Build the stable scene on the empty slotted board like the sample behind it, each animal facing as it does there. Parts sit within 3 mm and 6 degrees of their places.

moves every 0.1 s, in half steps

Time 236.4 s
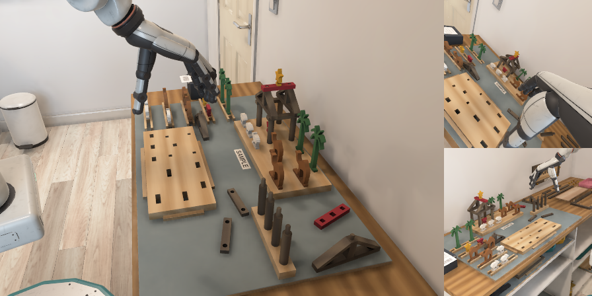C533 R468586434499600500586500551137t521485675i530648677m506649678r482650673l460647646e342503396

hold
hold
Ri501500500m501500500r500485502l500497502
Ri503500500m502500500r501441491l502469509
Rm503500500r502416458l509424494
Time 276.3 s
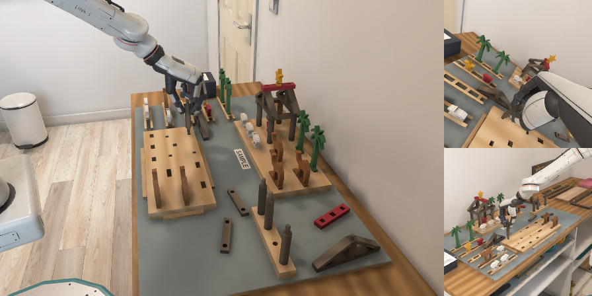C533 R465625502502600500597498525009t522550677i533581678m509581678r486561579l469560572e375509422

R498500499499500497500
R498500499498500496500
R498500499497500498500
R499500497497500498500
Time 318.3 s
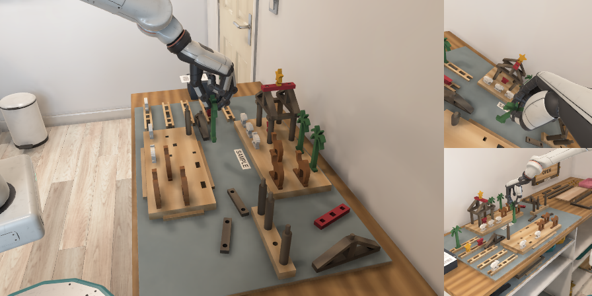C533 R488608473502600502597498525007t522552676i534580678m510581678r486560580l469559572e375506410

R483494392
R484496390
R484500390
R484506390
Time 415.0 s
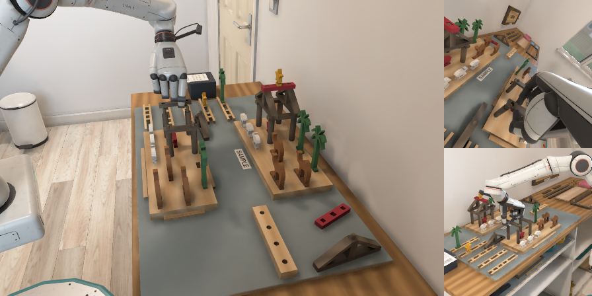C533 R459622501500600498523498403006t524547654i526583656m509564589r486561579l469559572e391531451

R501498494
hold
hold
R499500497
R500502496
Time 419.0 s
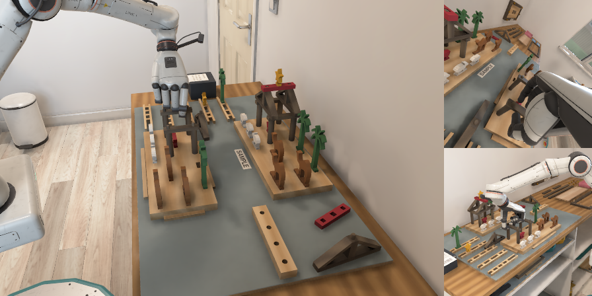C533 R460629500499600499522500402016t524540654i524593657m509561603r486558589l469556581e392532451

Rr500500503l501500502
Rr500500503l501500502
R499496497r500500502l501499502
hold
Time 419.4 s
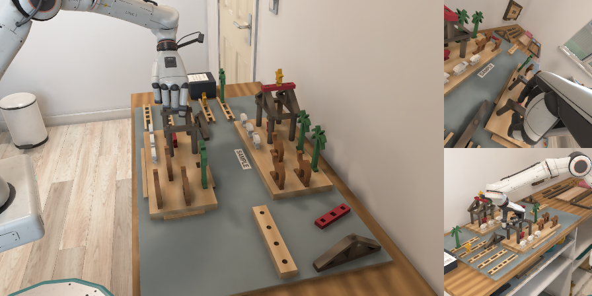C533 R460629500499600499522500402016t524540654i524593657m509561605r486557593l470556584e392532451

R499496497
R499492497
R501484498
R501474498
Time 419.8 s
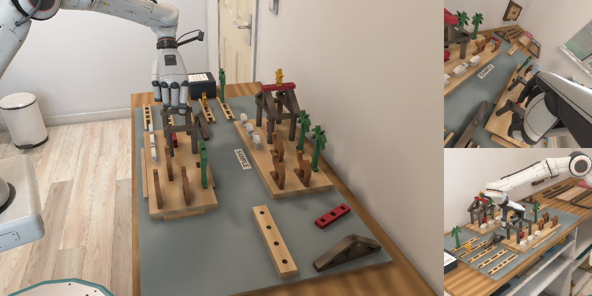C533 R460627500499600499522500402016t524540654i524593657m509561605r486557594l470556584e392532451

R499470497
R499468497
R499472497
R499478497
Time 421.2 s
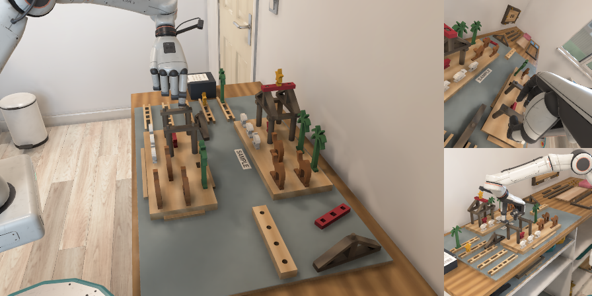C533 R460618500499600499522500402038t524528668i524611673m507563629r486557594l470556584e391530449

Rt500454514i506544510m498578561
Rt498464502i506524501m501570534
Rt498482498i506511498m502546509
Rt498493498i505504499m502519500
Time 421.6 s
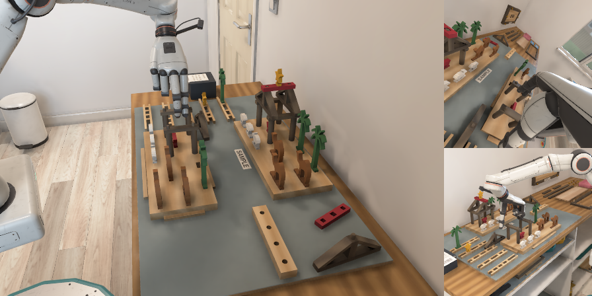C533 R460618500499600499522500402137t522485675i532642679m508643678r486557594l470556584e391530449

hold
hold
R499486497t500505502i500496501m500496500
R499474497t500510501i500490501m500490500
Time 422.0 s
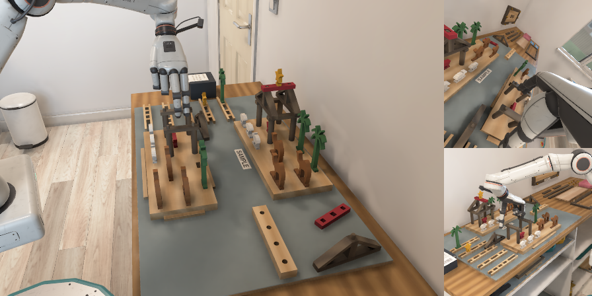C533 R460616500499600499522500402137t521487676i534645678m508646678r486557594l470556584e390529449

R499470497t500515501i500488500m500488500
R499476497t500513500i500490499m500488500
R499486497t500512500i500490500m500488500
Rt500513500i500487500m500488500
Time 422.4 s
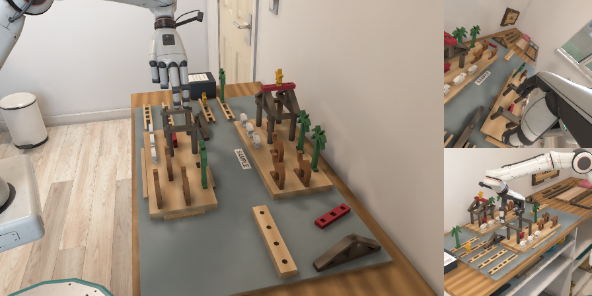C533 R460612500499600500522500402105t522504677i534630678m508630678r486557594l470556584e390529449

Rt500514500i500487500m501488500
Rt500513500i500488500m501488500
Rt500511500i500488500m500488500
Rt500510500i500488500m500488500
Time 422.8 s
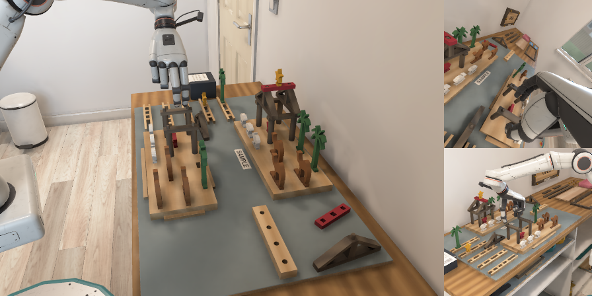C533 R460612500499600499522500402073t522520677i534614678m509615678r486557594l470556584e390529449

Rt500509500i500488500m500488500 B501503495
Rt500509500i500488500m500488500 B503509481
Rt500509500i500488500m500488500 B507517463
Rt500509500i500488500m500488500 B510524449
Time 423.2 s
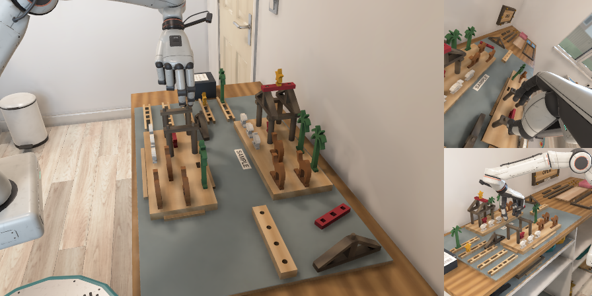C533 R467612496499600500514500401047t521531677i534598678m509600678r486557594l470556584e393529450

Rt500509500i500495500m500494500 B511528441
Rt500509500i500495500m500495500 B511528440
Rt500500499i500498500m500498500 B510525447
Rt500503499i500495499m500495499r500500498l500500498 B508519458
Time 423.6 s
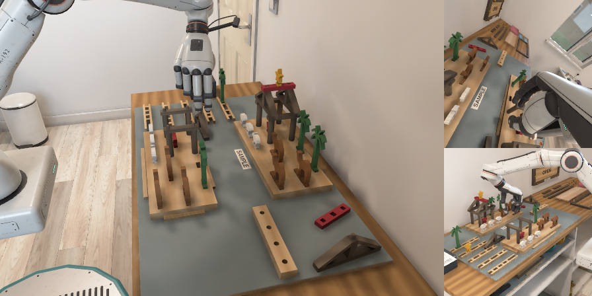C533 R482613486498600500497500400033t522538676i534592678m509593678r486557594l470556584e401529452

Rt500503500i500498500m500498500r499500500l500500501 B505511475
Rt500503500m500499500l501500500
Rt500499501r500500501l500500501
Rt500499500
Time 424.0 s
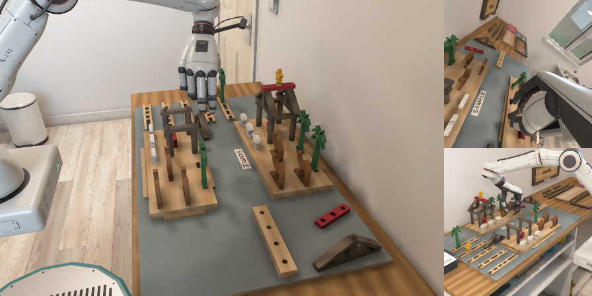C533 R484612483499600500495500400030t522540676i534591678m509591678r486557594l470556584e403528452

Rt500503499i500498499m500498499r500500499l500500499
Rt500502500i500501500m500499500r500500501l501500500
Ri500501500m500500501r500500501
Rm500501501r500500501
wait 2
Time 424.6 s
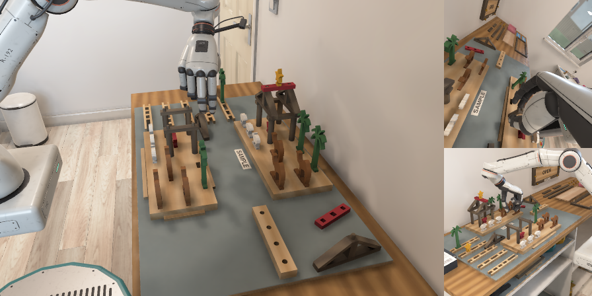C533 R484612484499600500495500400028t522542677i534591678m509591678r486557594l470555584e403529453

R498482499500498500500
R499466506500494500500
R502454529500482500500
R504454553500466500500
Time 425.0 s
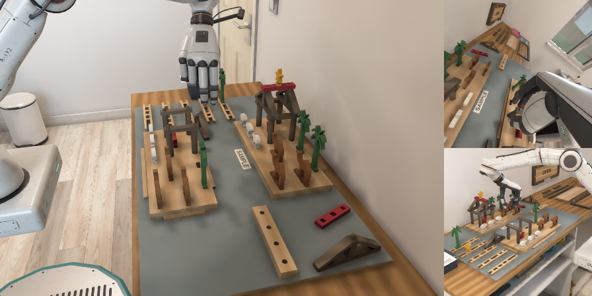C533 R485605488498600500505500400028t522542677i534591678m509591678r486557594l470555584e402528453

R505466576501452498500
R505482588501444498500
R506494591501442498500
R508496592501442498500
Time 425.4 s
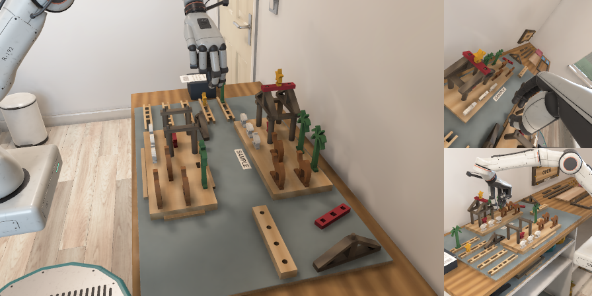C533 R486602507498600499545500411028t522542677i534591678m509591678r486557594l470555584e398529459

R507496593501440498500
R507496593504442498500
R507496593504440498500
R507496593504440498500
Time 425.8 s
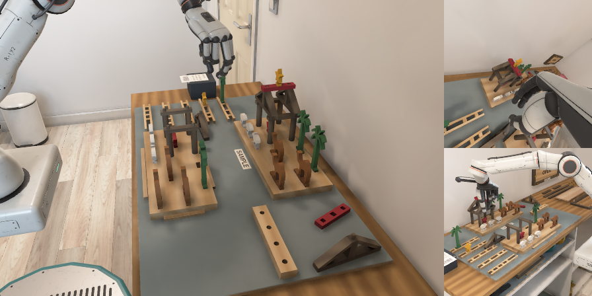C533 R488602528499600497579499439028t522542677i534591678m509591678r486557594l470555584e395531464

R507496593505440498500
R507496593505440498500
R505494593505442498500
R506496591505442498500
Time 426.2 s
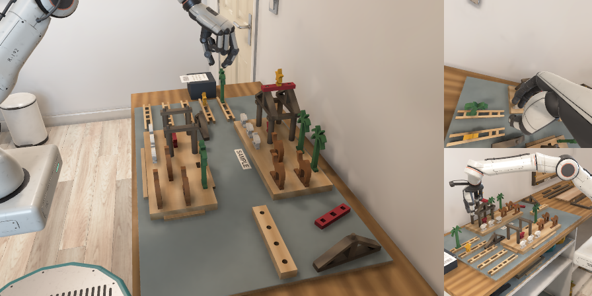C533 R489601549499600498598501480028t522542677i534591678m509591678r486557594l470555584e395534468

R508498592505440498500
R508506587505444498500
R507522577505452498500
R507538561505462498500
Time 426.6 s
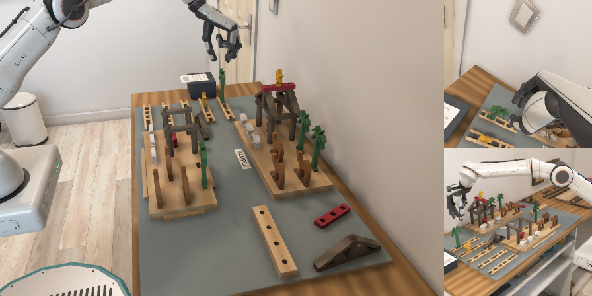C533 R491605567499600498598501519028t522542677i534591678m509591678r486557594l470555584e398542472

R504540534505476498500
R502532513505490498500
R500516500
hold
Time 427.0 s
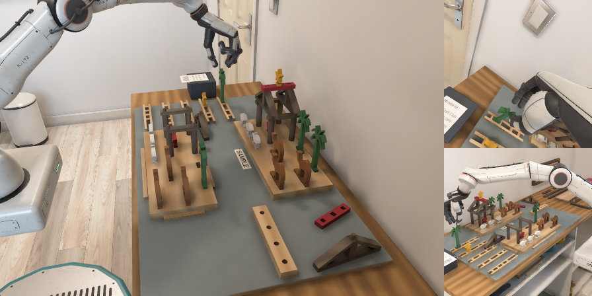C533 R491611570500600499596500526028t522542677i534591678m509591678r486557594l470555584e399544473

hold
hold
R499510497502502501500
R499524497
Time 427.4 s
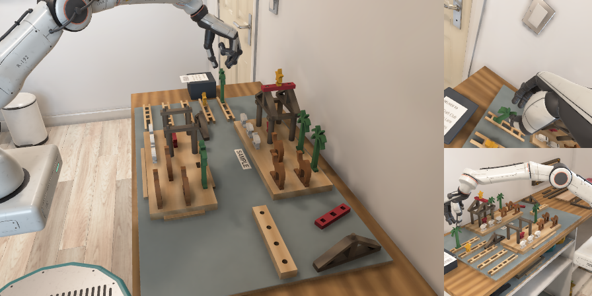C533 R491613570500600500597500525028t522542677i534591678m509591678r486557594l470555584e399543473

R499540497502502501500
R499544497t500503500i500498500m500496499
R499538497t500505500i500495500m500494499
R497526498m500494500
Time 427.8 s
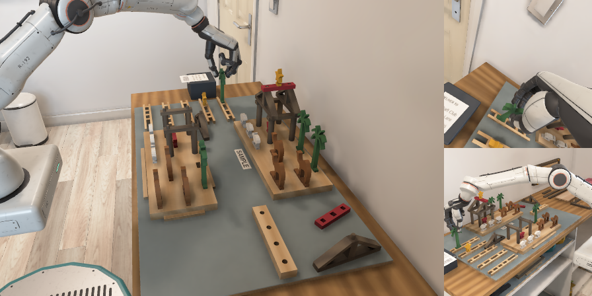C533 R491622570499600501597501525021t522545677i534588678m509587678r486557594l470555584e400545474

R497512498t499504500i500495500m500495500
Rt499504500i500495500m500495500
Rt500504500i500495500m500495500
R499496497t500504500i500495500m500495500
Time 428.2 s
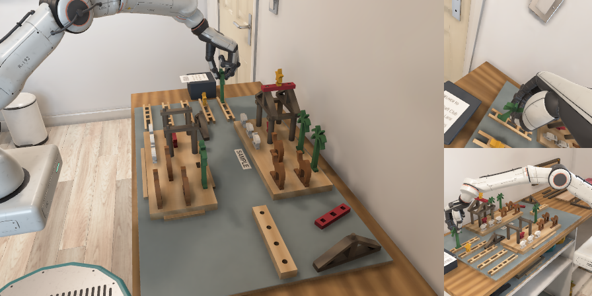C533 R491623570499600501597500525011t521549677i534582678m509581678r486557594l470555584e400545474

Rt500504500i500495500m500495500
Rt500499500i500497500m500500499
R499488497t501507498i499498499m500497498r500500498l500500499
R498474495t501513496i498496498m499495497r500500496l500500496
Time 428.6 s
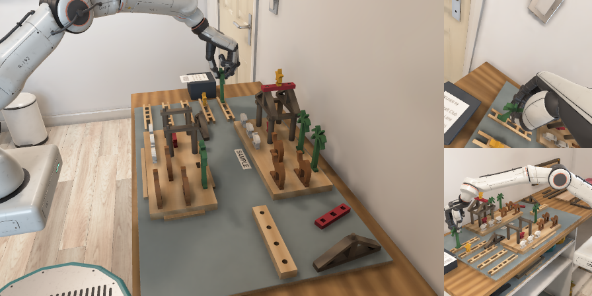C533 R491621570499600501597500525009t521550677i534580678m509580678r486557593l470556584e400545474

R497454485t502518494i498494497m499492497r500500496l501500496
R494436469r500500496l501501496
R491428447i499492497r500500496l501501496
R488432427r500500496
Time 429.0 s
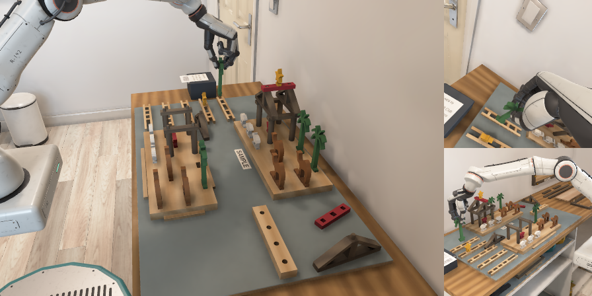C533 R490608562500600501597500525007t522552676i533581678m509580678r486557588l470557578e397536468

R486444412500500500500r500501496l500501497
R485456404m500492496r500501496l500501497
R485464397
R485472397498500499500r500501496l500501497
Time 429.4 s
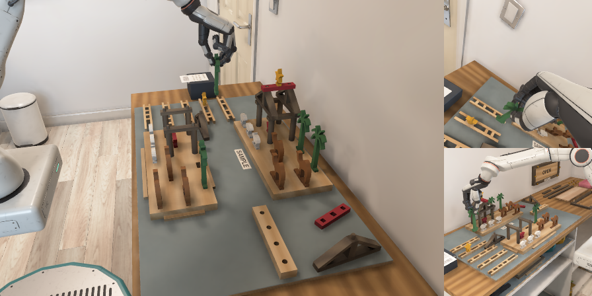C533 R488600541501600502597499525007t522552676i534581678m509579678r486557583l470558575e389520453

R484476394
R484478394
R484480394t501515496r499502498l500501499
R484482394
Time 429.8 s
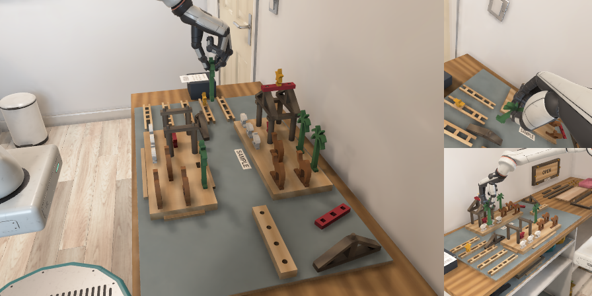C533 R484595519501600502597498525007t522552676i534580678m509579678r486559580l469559573e380510437

R484480394
R485480393t501515495m499492497r500502499
R485480393
R485480393498500499500
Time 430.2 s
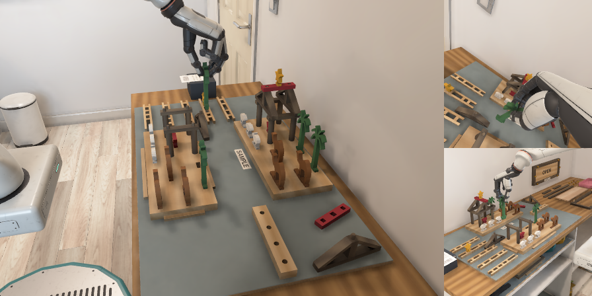C533 R481592496501600502597498525007t521552676i534580678m509579678r486561579l469559572e369505424

R486482395
R485482393
R485490397
R486506398
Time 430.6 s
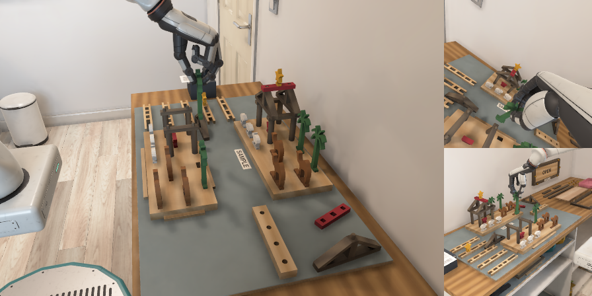C533 R478589473502600502597497525007t521552676i534580678m509579678r486561579l469559572e357503415

R488536408
R489566430
R493586452
R497588473
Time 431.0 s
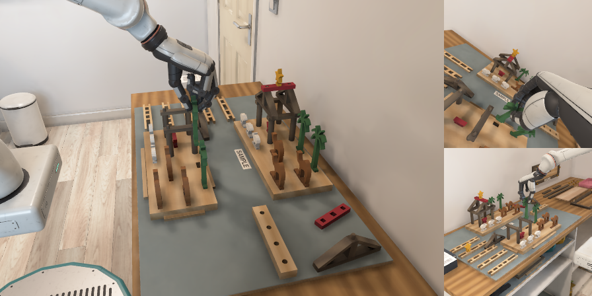C533 R477604460502600502597498525007t521552676i534580678m509579678r486561579l469559572e353503413

R499580486
R498558495
R498538496
R498520499
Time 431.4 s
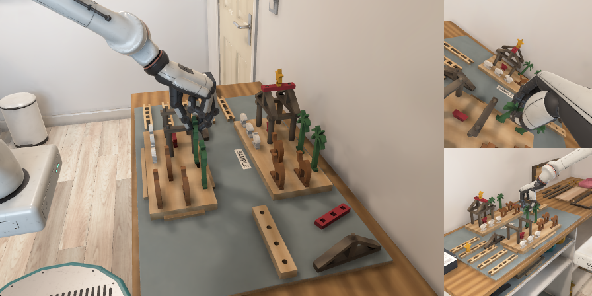C533 R476616458501600501597498525007t521552676i534580678m509579678r486561579l469559572e359503415

R498508499
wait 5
R500498500
hold
hold
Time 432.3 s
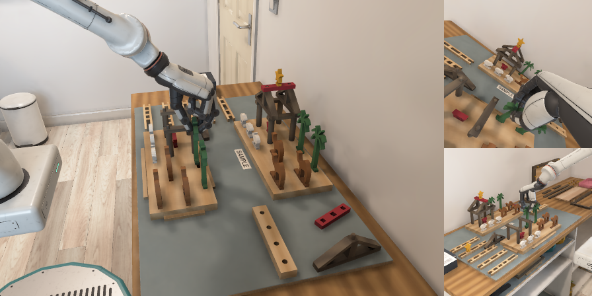C533 R476617459502600501597498525007t521552676i534580678m509579678r486561579l469559572e359503415

hold
R501500498
R501500498498498499500
R501500498
R501500498499498497500
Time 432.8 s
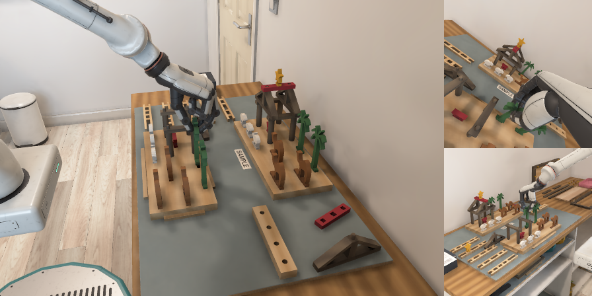C533 R477617459502600500597498526007t521552676i534580678m509579678r486561579l469559572e360503415

R501500498498498496500
R501500498497496498500
hold
R501500498498498499500
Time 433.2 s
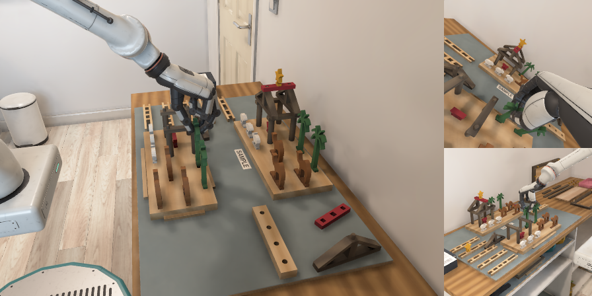C533 R477617458503600499596497528007t521552676i534580678m509579678r486561579l469559572e360503415

R501502498
R500504500
R498504499
R498504499
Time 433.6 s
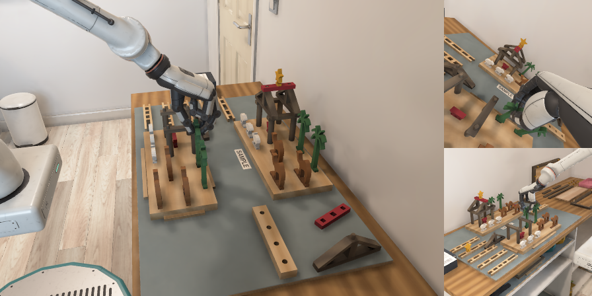C533 R478618459504600498596497529007t521552676i534580678m509579678r486561579l469559572e361503416

R499506497t500515495i499493498m499491496
R499508497
R498508499
R498508499
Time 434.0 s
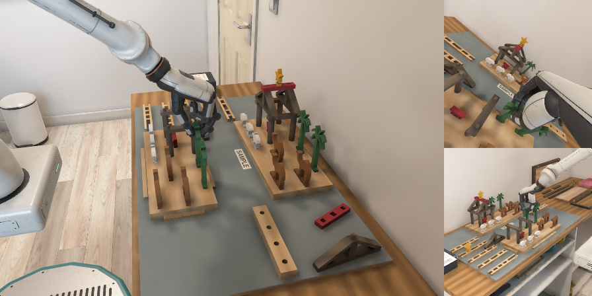C533 R478620458504600498596497529007t521552676i534580678m509579678r486561579l469559572e362503416

R498508499
hold
hold
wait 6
R501498498t500508498i499496499m500495498
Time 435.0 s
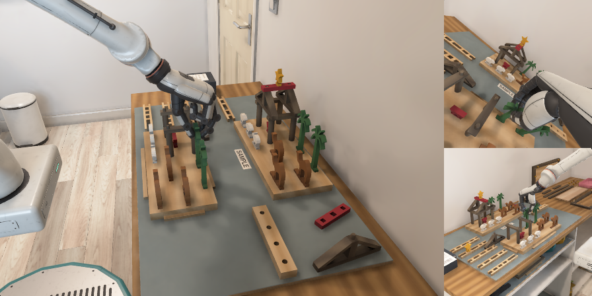C533 R478621458504600498596497529007t521552676i534580678m509579678r486561579l469559572e362503416

Rt500501500i500499500m500499500
Rt500499500i500501500m500501500
Rt500499500i500502500m500502500
R498500499t500499500i500503500m500502500
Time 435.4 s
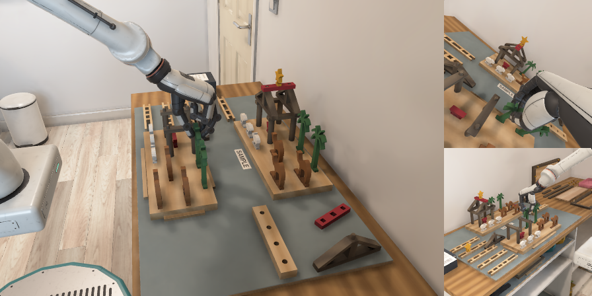C533 R478621458504600498596497528011t521549677i534581678m509581678r486561579l469559572e362503416

Rt500498500i500503500m500503500
Rt500492500i500508500m500509500r500499502l500499502
Ri500508500r500497509l500499505
Rm500507500r500499507l500498505
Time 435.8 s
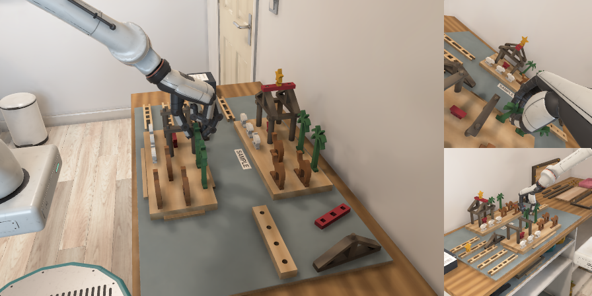C533 R478621458504600498596497529024t521543677i534589678m509589678r486559582l469558575e362503416

Rr500499504l501497508
Rr500500503l501498506
Rl501499505
Rr500500503
